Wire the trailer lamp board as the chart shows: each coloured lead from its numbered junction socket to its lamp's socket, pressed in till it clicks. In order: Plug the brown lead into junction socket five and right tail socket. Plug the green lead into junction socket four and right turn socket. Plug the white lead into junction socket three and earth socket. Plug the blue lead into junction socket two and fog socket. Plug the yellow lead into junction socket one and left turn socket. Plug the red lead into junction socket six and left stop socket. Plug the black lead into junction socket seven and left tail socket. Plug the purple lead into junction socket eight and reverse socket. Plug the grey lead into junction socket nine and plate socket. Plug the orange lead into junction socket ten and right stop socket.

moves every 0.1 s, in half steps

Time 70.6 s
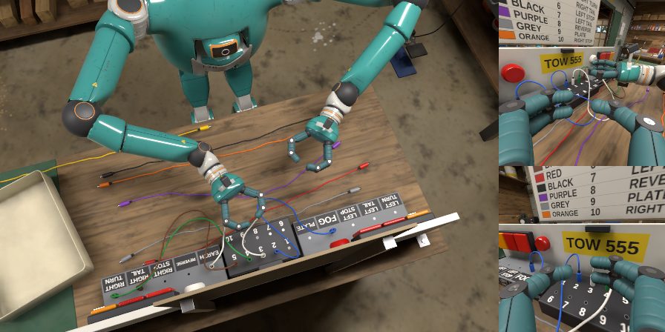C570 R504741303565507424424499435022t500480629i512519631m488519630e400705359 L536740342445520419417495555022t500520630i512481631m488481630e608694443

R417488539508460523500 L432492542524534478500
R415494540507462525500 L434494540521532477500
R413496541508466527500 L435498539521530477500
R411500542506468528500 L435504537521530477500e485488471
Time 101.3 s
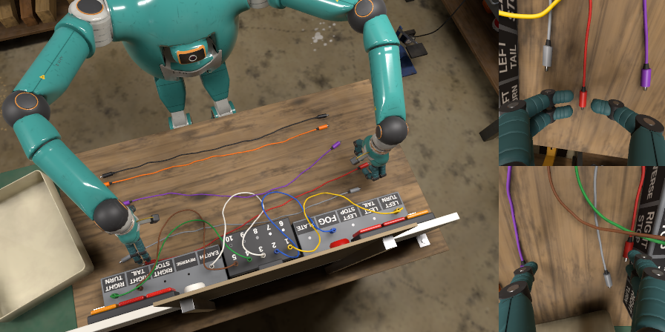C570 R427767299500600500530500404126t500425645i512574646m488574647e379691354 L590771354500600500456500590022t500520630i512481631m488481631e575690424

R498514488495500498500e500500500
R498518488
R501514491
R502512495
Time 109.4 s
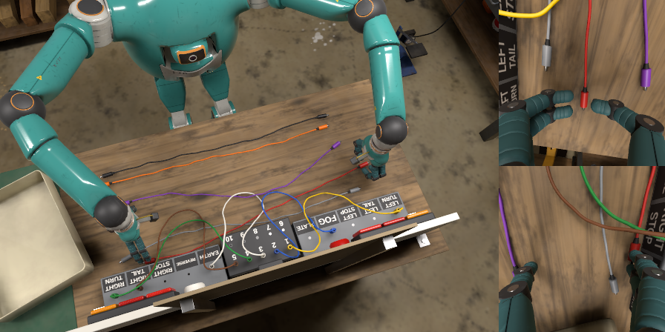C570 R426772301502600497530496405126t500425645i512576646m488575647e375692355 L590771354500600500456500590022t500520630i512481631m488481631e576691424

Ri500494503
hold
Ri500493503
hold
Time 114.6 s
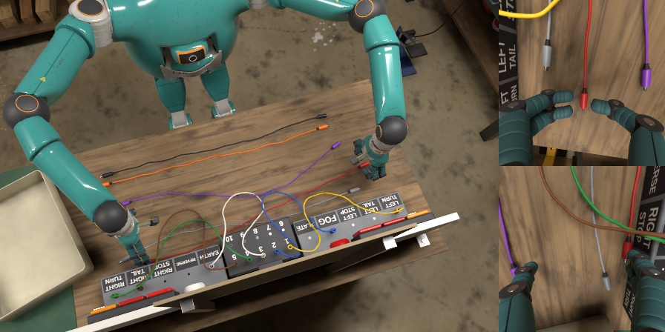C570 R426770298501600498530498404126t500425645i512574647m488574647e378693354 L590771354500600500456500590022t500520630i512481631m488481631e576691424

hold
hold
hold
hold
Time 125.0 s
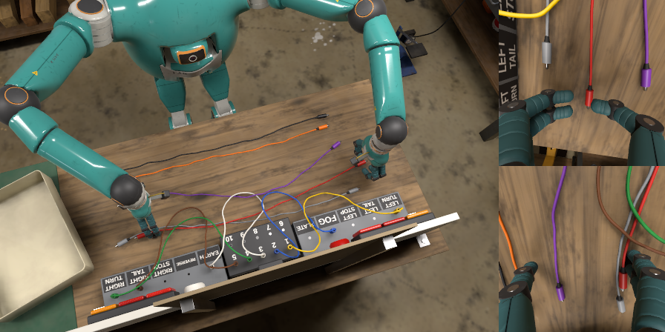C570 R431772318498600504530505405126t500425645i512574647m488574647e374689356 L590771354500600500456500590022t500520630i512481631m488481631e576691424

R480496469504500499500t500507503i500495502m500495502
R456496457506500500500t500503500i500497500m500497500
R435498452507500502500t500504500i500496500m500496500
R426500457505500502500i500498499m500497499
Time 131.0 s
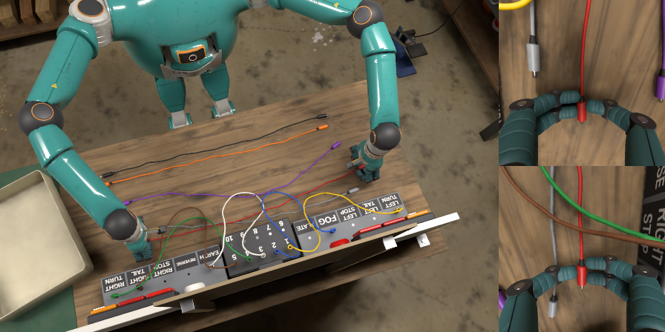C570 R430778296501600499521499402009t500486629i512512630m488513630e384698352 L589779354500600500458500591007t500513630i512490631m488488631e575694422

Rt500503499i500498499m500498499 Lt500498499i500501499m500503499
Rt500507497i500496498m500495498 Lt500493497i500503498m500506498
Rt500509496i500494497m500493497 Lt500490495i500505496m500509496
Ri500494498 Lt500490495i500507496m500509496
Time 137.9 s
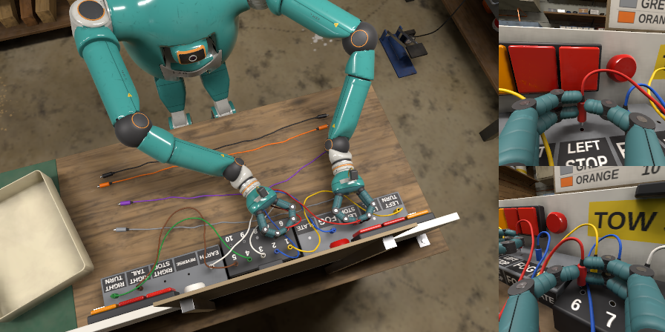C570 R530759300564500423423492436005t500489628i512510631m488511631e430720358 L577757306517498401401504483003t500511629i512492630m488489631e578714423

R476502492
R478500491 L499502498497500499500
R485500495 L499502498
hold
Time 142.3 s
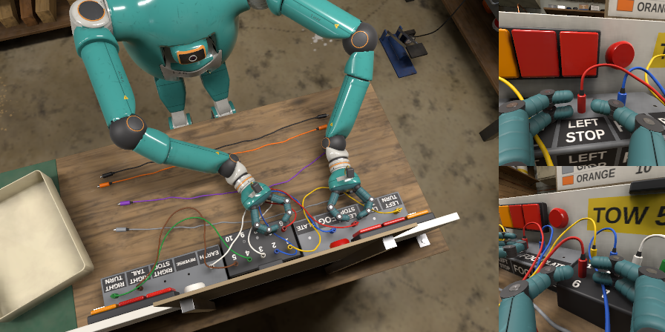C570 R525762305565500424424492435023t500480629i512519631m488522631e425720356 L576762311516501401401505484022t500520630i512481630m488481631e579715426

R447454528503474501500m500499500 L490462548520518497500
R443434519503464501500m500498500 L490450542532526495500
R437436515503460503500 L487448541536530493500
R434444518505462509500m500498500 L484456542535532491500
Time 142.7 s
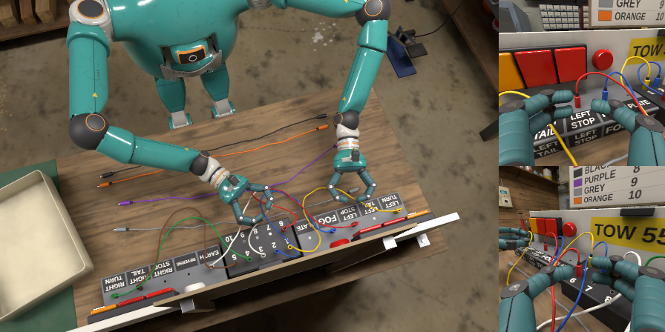C570 R513751310580503441441492420022t500480629i512519631m488520631e405706350 L573753321500520402401510502022t500520630i512481630m488481631e585700439

R424450520504466516500 L484460544534532489500
R418456522503470520500 L486464548532532488500
R411466524503474526500 L483470553531532486500
R402474528501476532500 L485474559532532482500
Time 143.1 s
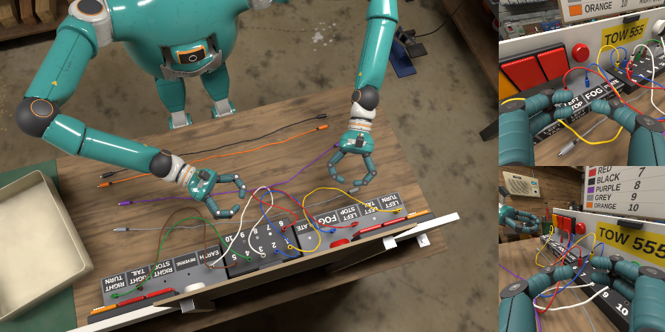C570 R496742316590517460461488409022t500480629i512519631m488519631e381692353 L570746332481544412405515527022t500520630i512481630m488481631e586691452

R394482531501478536500 L484480566533534479500
R387490533500480540500 L486488571534534477500
R384498532499482543500 L487496575531534476500
R383506530498482546500 L488506577531534474500
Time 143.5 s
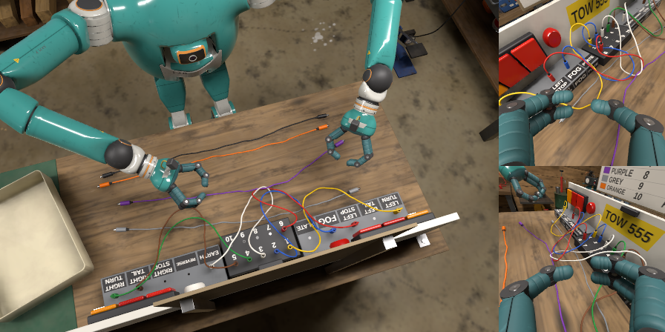C570 R472740323586542472479479404022t500480629i512519631m488519631e360682364 L566744347471566431418521554022t500520630i512481630m488481631e586687460

R385514530498482546500 L490514576529532474500
R384518528498482548500 L489518574526530473500
R385522530500482547500 L487524573526530473500
R388526531502482546500 L488528573524530474500
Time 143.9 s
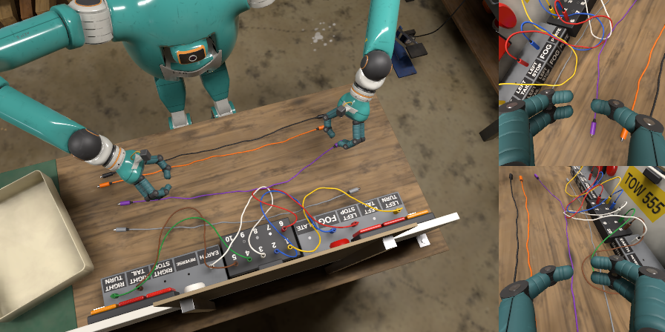C570 R447745330571568482499475403022t500480629i512519631m488519631e345679376 L564748364473584453438522575022t500520630i512481630m488481631e586686465

R389532535502484546500 L490532570523528475500
R392534536502484546500 L492534569523528475500
R392538536503486548500 L490536570524528474500
R395544534504490550500 L490538570524528472500
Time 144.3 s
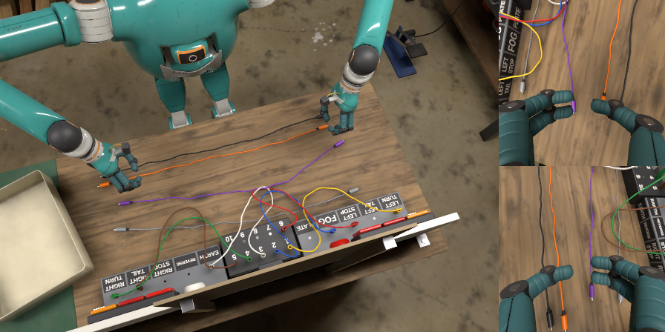C570 R423752338546588490518479404022t500480629i512519631m488519631e337681385 L562755380482595473459518589022t500520630i512481630m488481631e586686468

R400546531500494551500 L491540567522526473500
R407546526497498550500 L491540563521524475500
R424548520494500543500 L494542553518520480500
R444546515494500534500 L496542540513516484500
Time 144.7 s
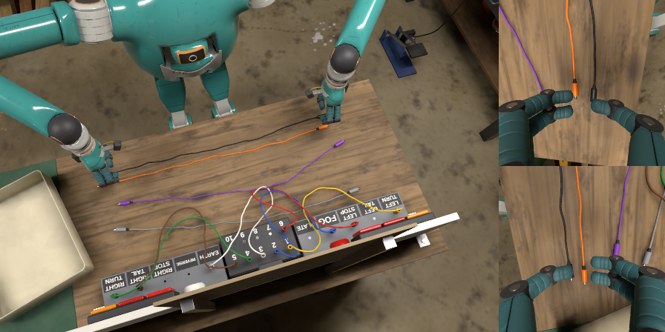C570 R403763344514598489527485405022t500480629i512519631m488519631e334683388 L560764394497599489479510597022t500520630i512481630m488481631e587687469

R467542508494500524500 L498540522509510490500
R486536503e506510487 L499534509
R496522501 L499520503e499498492
L498506501
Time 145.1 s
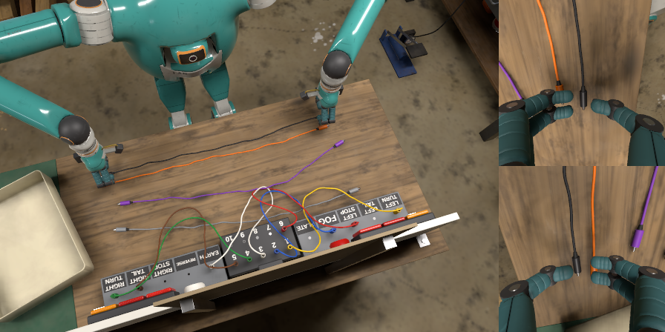C570 R398771345504599486528486405022t500480629i512519631m488519631e335685386 L560771398501600493483507598022t500520630i512481630m488481631e587688467

hold
hold
R500514500501494502500t500503500i500496500m500496500 L500510500499490498500t500495500i500504500m500504500
R500526500501488502500t500501500i500499500m500499500 L498518501499482498500t500497499i500501500m500502499
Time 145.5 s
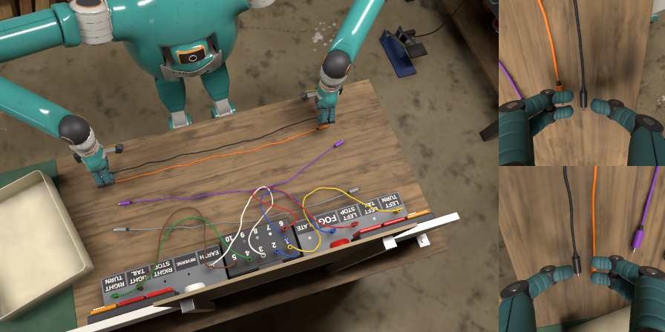C570 R398772345504599486530486406020t500481629i512519631m488518631e335685385 L560771397501600493481507598020t500519630i512482630m488482631e587687466

R498530501t500504498i500496498m500496498 L498526501502486499500t500495497i500503498m500504498
R498526501t500499500i500499500m500499500 L500530500t500500499i500501500m500501500
R500518500t500502499i500497499m500497499 L500524500500500500500t500497499i500503499m500503499
R501510502t500501501i500498501m500499501 L501512502t500495498i500505498m500505498
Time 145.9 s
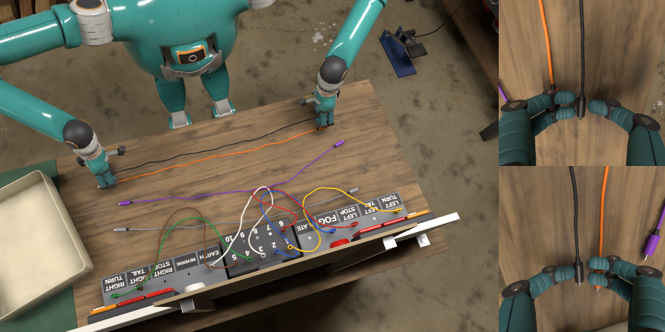C570 R398777345504599486533486407015t500482628i512516630m488514629e336686383 L560777398502600494475507597014t500516628i512484630m488485630e587688463

R498510507502500499500t500502500i500499500m500500501 L498504507t500500501i500500501m500501500
R495508510t500505498i500496498m500497500 L496502512t500498500i500502500m500502500
R492506518t500508496i500493497m500495499 L494500517t500503502i500499502m500498502
R490504525t500506497i500494498m500496500 L494500519t500503501i500498501m500497501
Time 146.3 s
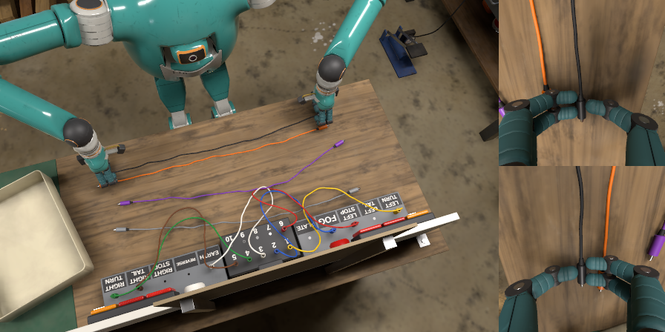C570 R398777347504599487533486407008t500487627i512512629m488512628e335686385 L559778400502600493475507597010t500514628i512486630m488487630e587689466

R491504527t500497502i500503502m500503503 L498500511504500500500
R491504522503500501500t500495503i500505502m500505503 L500500500510500503500
R495504510512500504500t500494503i500506502m500506503 L500502496510500503500
R499506498519500506500t500497502i500503501m500505502 L500506496507500502500t500495500i500504500m500504500
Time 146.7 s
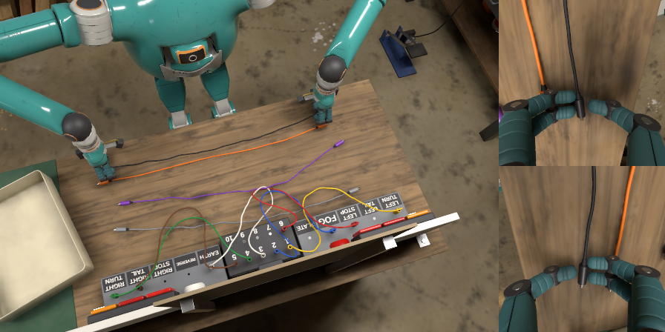C570 R396778351503599490533490406014t500484629i512516631m488515631e334687386 L559778401501600498475502597015t500517629i512484631m488484630e587689464

R502510495517500506500t500498501 Lt500494500i500505500
R501514497515500505500t500506500i500495500m500498502 L500504500i500505500m500505500
R499516498t500507499m500498501 Lt500501500i500502500m500505500
R499518498i500494500m500498502 L499502498t500498499i500503499m500503499
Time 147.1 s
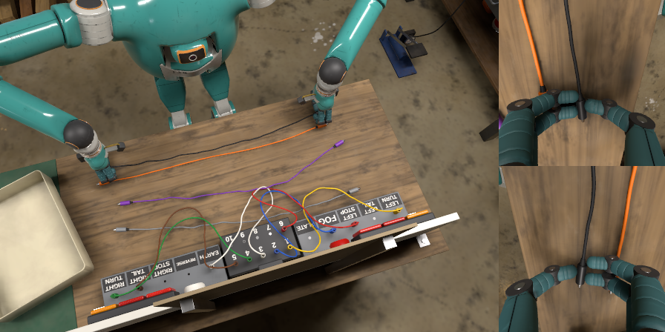C570 R396778351500600498533498406009t500487629i512513631m488512630e337686383 L559779402500600500475500597007t500513629i512488631m488488631e587689463

Rt500498500i500498500m500501501 Lt500494496i500506497m500505497
R498512501504500500500t500501499i500498499m500498499 Lt500490495i500508496m500507496
Rt500505497i500495498m500495498 Lt500491495
Rt500509496i500493497m500494497
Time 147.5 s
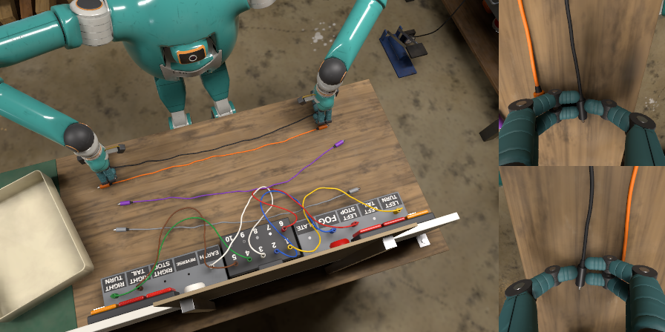C570 R396779351500600499533499406007t500486628i512512629m488511629e337686382 L559779401500600500475500597005t500512629i512489630m488489630e587689463

hold
Ri500494498 Lt500491495
Rt500507497m500494498 Li500508496
hold
R499506503t500509495i500492497m500492497 L500498500t500489493i500509495m500509495
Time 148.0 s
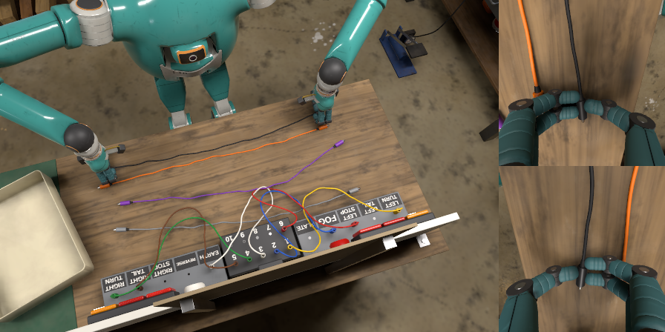C570 R396779351500600500534500406006t500488627i512511629m488511629e337686382 L559779401500600500475500597005t500511629i512489630m488489630e587689463

R499492503t500515491i500487494m500487494 L500484500t500484489i500514492m500514492
R500472500t500517489i500485493m500486493 L500466496t500482487i500516491m500516491
R514450493500502489500t500517489i500485492m500485492 L505450485495496504500t500481486i500516490
R532438484502504478500t500517488m500484491 L511442472491490510500m500516490
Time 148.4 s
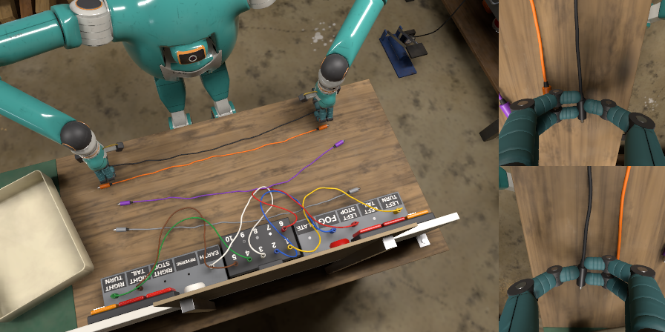C570 R397773350503600500533499406005t500489628i512510629m488510629e336685384 L559772400499600498474501596004t500511629i512491630m488489630e587688466

R558438472506506464500i500485491 L518442451482482515500m500517490
R579442460504510454500 L524446432475476520500
R590448454500512449500 L527450424473474520500
R593452451498516449500e514492486 L527454424473474520500
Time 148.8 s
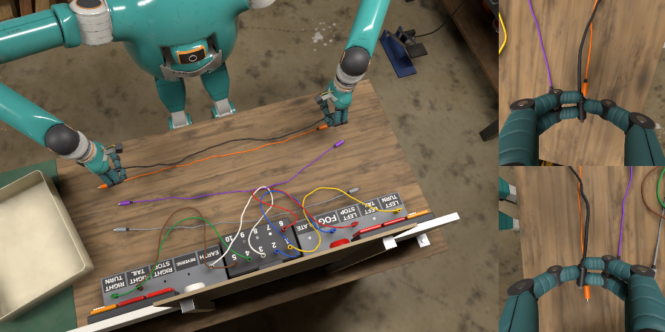C570 R414760343534594501525492404004t500489628i512510629m488510630e336684385 L564760386488597481458512590004t500511629i512491630m488489630e587687469

R593458451495518453500 L525458424473476520500
R597462451494520455500 L527460424472476521500
R598468453495522457500 L529462423472474521500e498494488
R600468454495524457500 L530464421472474521500
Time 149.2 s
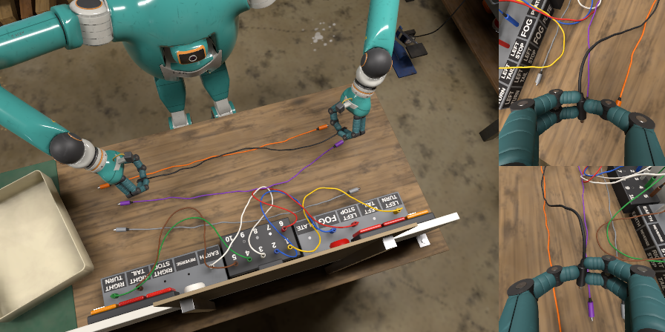C570 R435751332562578491507483402004t500489628i512510629m488510630e341683379 L570751369479589459439520577004t500511629i512491630m488489630e587686467

R601472456495524457500 L530462419471472519500
R604474457497524458500 L530468421471472519500
R606476459497522458500 L528472419467472521500
R606476459497522458500 L530476421467470521500
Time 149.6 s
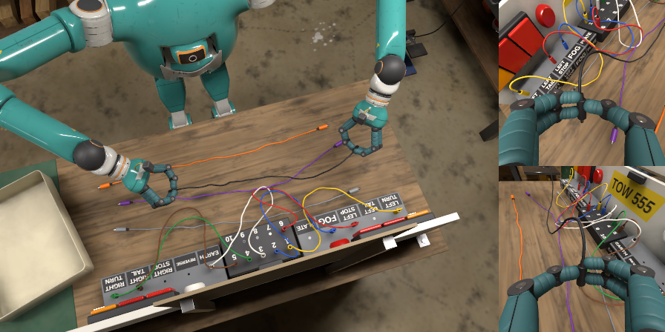C570 R455744323578559479487482402004t500489628i512510629m488510630e350685370 L575744353477576439424525560004t500511629i512491630m488489630e587687462

R607480456497522458500 L528482421467470521500
R607482454498522460500e580520445 L527486424466470519500
R609488453496522461500e589530446 L527494424465468520500e499512464
R609492453494524462500e599536451 L528498426463468520500
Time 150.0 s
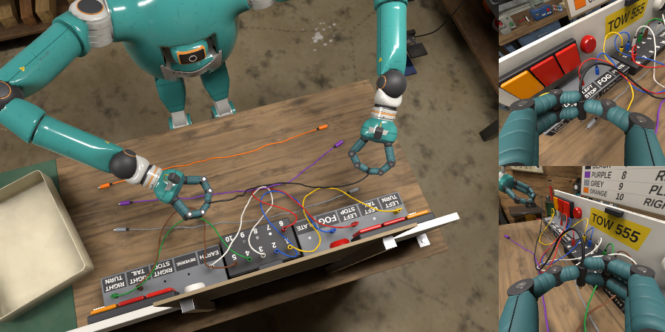C570 R481739312588530463465488407004t500489628i512510629m488510630e367689359 L582740334485553416408523532004t500511629i512491630m488489630e587689455

R608498458495524463500 L527506430462466518500
R605510461495526470500 L528520436463466516500
R598514466493532475500 L523522442461468515500
R590524471492534479500 L521530452462470512500
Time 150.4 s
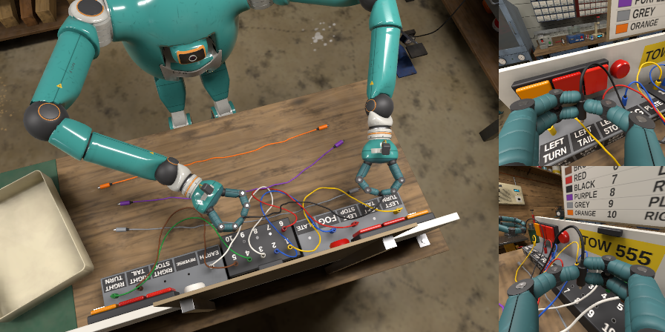C570 R501738303585510448448494415004t500489628i512510629m488510630e391698351 L588741321500530404402517506004t500511629i512491630m488489630e586697445

R579536477491536486500 L518538461466470511500
R567546484493538492500 L512544468467472510500
R552556491494534496500 L509548478473476508500
R537560497497528497500 L505550485479480506500
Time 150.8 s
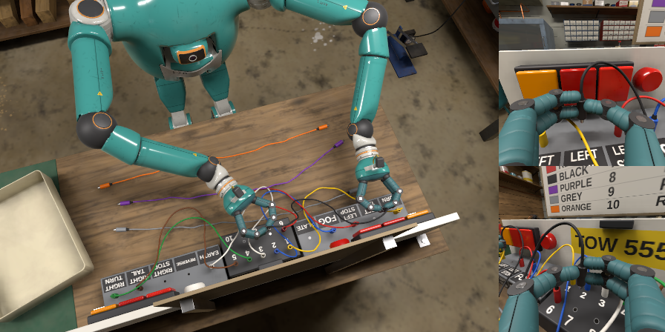C570 R516746298569500427427496432004t500489628i512510629m488510630e415709352 L592749313518506402402508482004t500511629i512491630m488489630e584710434

R522552501499516498500 L502542493486488503500
R509538501500506500500 L499538498
R500520500 L500518500499498498500
L498508501
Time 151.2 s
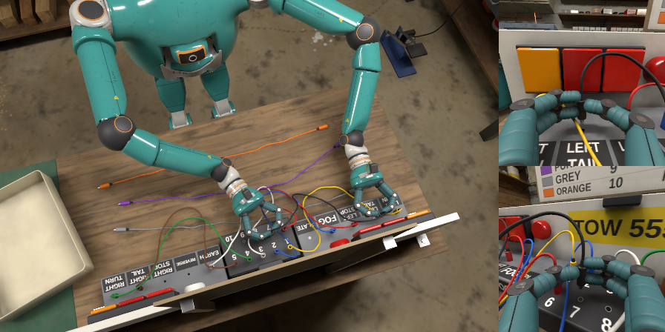C570 R519756297561499421421495439004t500489628i512510629m488510630e421717354 L593757311526498403403505474004t500511629i512491630m488489630e581717430

hold
hold
hold
hold
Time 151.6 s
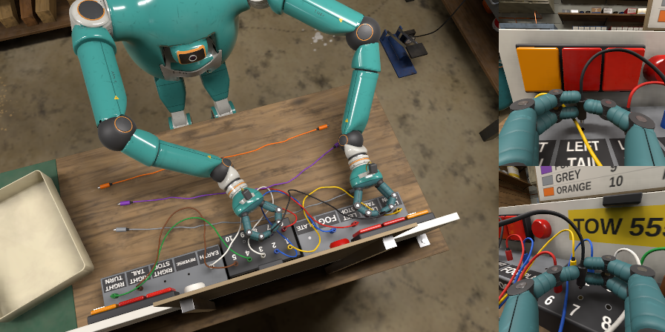C570 R519756297561499421421495439004t500489628i512510629m488510630e421717354 L593757311526499403403505474004t500511629i512491630m488489630e581717430

hold
hold
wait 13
R500500500499500503500 L497504491499500496500
R501502502 L494508483500502494500
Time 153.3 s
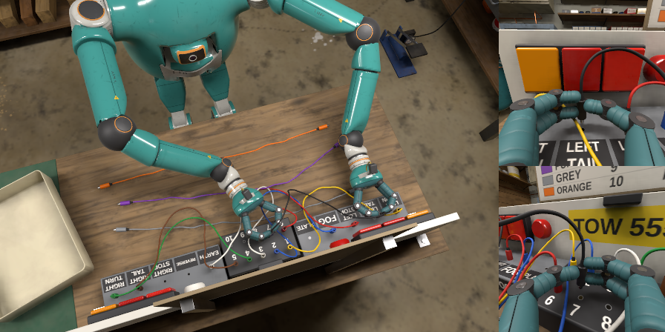C570 R519756297561499421421495439004t500489628i512510629m488510630e421717354 L593757311526498403404506474004t500511629i512491630m488489630e581718430

R501504502499500503500 L494516485500502494500
R500504500499500503500 L500518496
R500502500499500503500 L506514511
R501502502499500503500 L510504522
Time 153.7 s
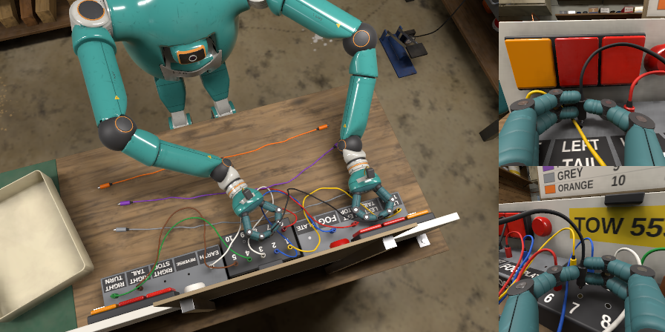C570 R519757297561499421421493439004t500489628i512510629m488510630e421717354 L592760310525497403403509475004t500511629i512491630m488489630e580720428

R501502502500500504500 L512500527
L513500525
R500502500499500503500 L508500516
R500504500499500503500 L501500504
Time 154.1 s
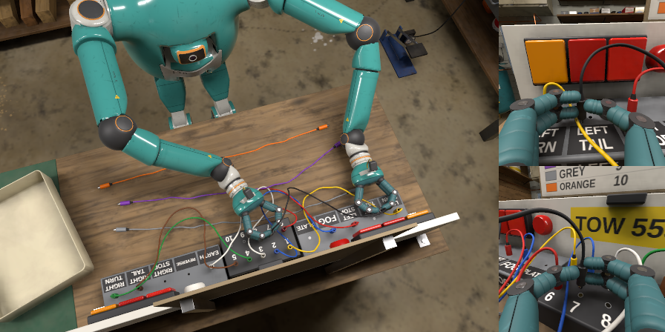C570 R520757298561500421421491439004t500489628i512510629m488510630e422716354 L595760314525497403404509475004t500511629i512491630m488489630e582719432

R500504500499502503500 L494498489
R500502500499502503500 L488496479
R501502502500500504500 L488496479
R501504502 L493500486
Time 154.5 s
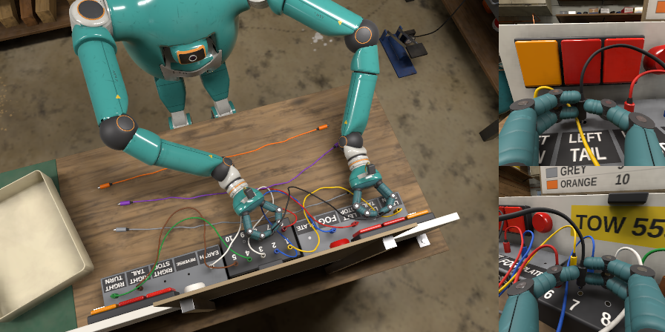C570 R520758298560501420421488440004t500489628i512510629m488510630e422716354 L593760312525497403403508475004t500511629i512491630m488489630e581719430

R500506500
R500512500 L499506498
R500516500 L500512500
R500520500 L498518501503500501500
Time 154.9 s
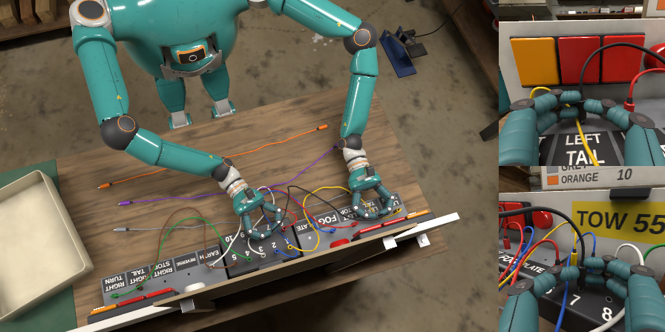C570 R520760298560501420421488440004t500489628i512510630m488510630e423718355 L593761311525497403404509475004t500511629i512491630m488489630e580721429

R502524499 L500524500
R502530499 L500530500505500502500
R502534499 L500536500
R502538499 L500538500
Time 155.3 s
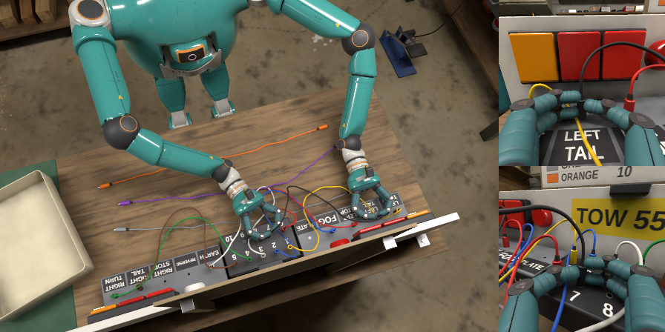C570 R520762298560500420421487440004t500489627i512511630m488510630e424720355 L593762311525498403404508475004t500511629i512490630m488489630e580722428

hold
hold
R501522497 L500522500
R502516499 L500516500
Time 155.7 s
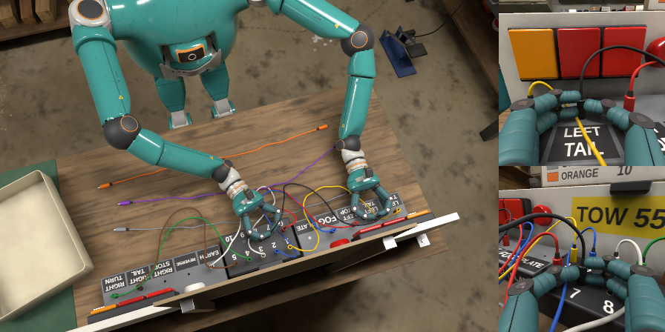C570 R519762298560500420421487440004t500489627i512511630m488510630e424720355 L592763311525498403404508475004t500511629i512490630m488489630e580722428

R504512499 L500512500504500500500
R503508497 L500508500
hold
hold
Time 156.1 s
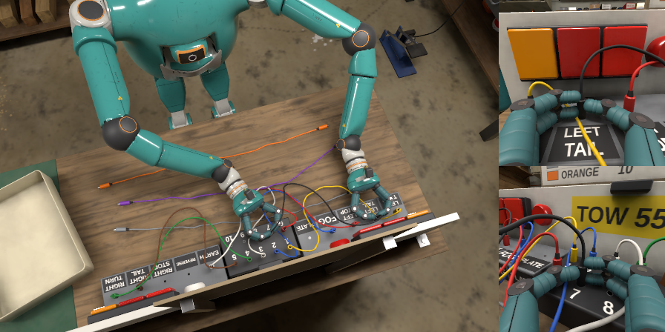C570 R520762298560501420421487440004t500489627i512510630m488510630e423719355 L592763311525499403404508475004t500511629i512490630m488489631e580721429

hold
R502504499 L500504500
R502498499 L500500500
L500498500
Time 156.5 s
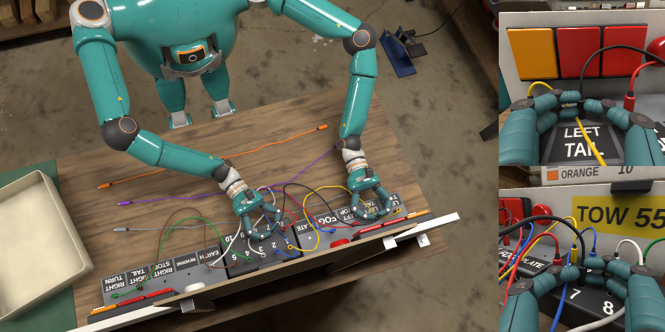C570 R520762298561502420421487440004t500489627i512510630m488510630e423719355 L592763311525500403404508475004t500511629i512490630m488489631e580721429

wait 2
Rt500515490i500486492m500486492 L500500500t500483487i500514492m500515491
R501502497t500507496i500494496m500494496 L500502500t500492493i500506496m500507495
Rt500497501i500503500m500503500 Lt500503499i500496500m500497499
Rt500493502i500507501m500507501 Lt500507500i500492501m500494500
Rt500493502i500507501m500507501 L500504500t500508501i500491501m500493500
